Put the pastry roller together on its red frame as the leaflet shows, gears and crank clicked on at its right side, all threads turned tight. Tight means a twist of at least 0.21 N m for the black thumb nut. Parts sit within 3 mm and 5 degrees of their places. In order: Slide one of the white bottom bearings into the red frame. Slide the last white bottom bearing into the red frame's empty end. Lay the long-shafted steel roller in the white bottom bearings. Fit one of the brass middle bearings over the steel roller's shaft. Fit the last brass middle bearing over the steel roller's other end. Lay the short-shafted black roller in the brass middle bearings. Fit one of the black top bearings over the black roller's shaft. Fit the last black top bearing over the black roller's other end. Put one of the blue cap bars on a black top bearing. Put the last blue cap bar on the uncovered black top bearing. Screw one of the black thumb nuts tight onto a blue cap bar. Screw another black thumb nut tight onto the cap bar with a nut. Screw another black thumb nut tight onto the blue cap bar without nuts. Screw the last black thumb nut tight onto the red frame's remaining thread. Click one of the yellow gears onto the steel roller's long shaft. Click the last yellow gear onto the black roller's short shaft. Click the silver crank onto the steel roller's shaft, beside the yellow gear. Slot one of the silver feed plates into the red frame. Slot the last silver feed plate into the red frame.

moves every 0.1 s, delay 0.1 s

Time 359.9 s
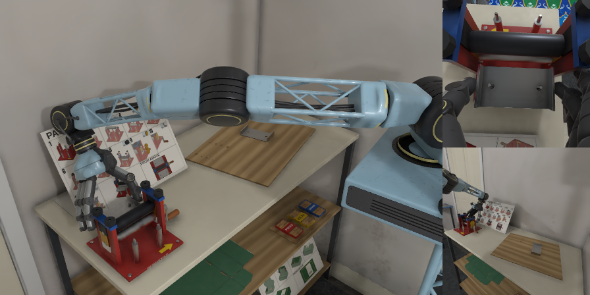C531 R427690482540584463432500427118t500427676i530595676m500569678r470594676e504602470

Rt500499500
R499496502
R495487505
R493478507t500497500i500515492m500504500r500514493
R493474507i500517491m500505500r500520489
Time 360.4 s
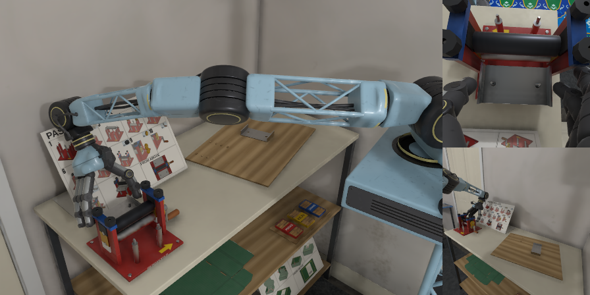C531 R426686483540584463432500427121t500426676i530595676m500570678r470594676e504602471

R494474505t500497500i500517490
R496477504t500499500i500515489r500515489
R499473504499499500500t500498500i500513490m500503499r500512491
R503462504499498500500i500510492r500509493
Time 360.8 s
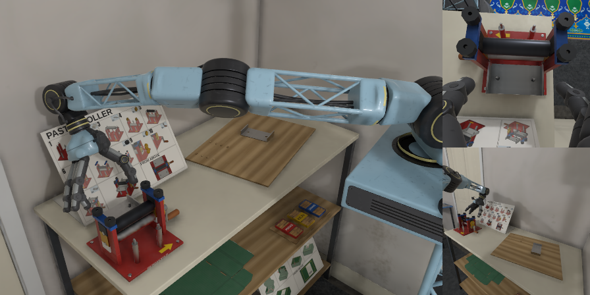C531 R424676486540584463432500426129t500422676i530617663m500574679r470616663e505599475

R513463515500494500500m500502500r500506496
R528481533500487500500i500502498
R538499546500482499500
R542506551500480499500
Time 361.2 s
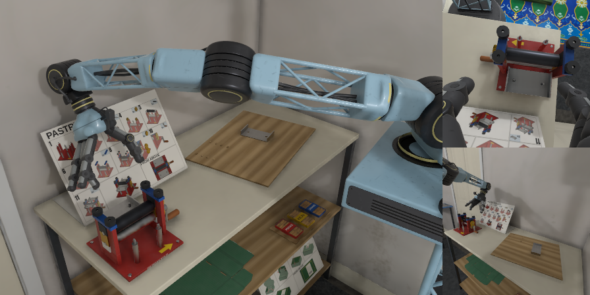C531 R431664495544584468442499418132t500422676i530624658m500577678r470624657e506589473

R543507552501480499500e505481490
R543508551501480499500e505482492
R543508552501480499500
R543508552501479499500
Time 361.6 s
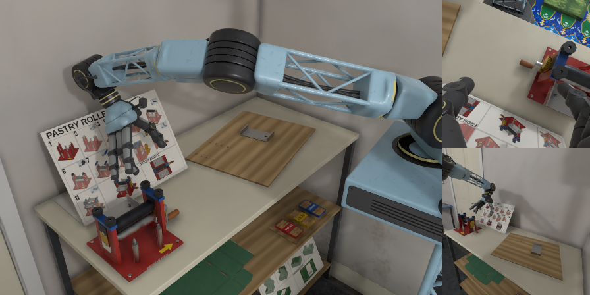C531 R449666516551584481467498406132t500422676i530624657m500577678r470624657e508581469

R543508551501479499500
R543508551502479499500
R543508552502479499500e502496485
R543508551501480499500e499509479
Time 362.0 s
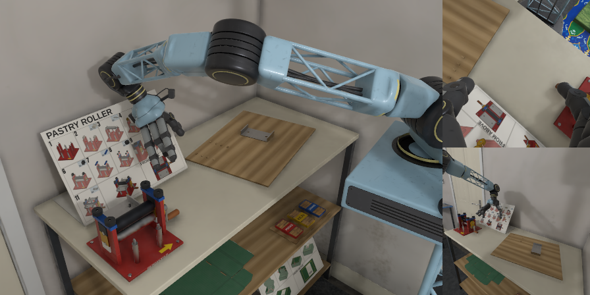C531 R467669538555584496495499400132t500422676i530625657m500577678r470624657e510575466

R543508551501480499500e499511479
R543508552502479499500e499511482
R544508552502479500500e500507485
R544508552502480500500e499509489
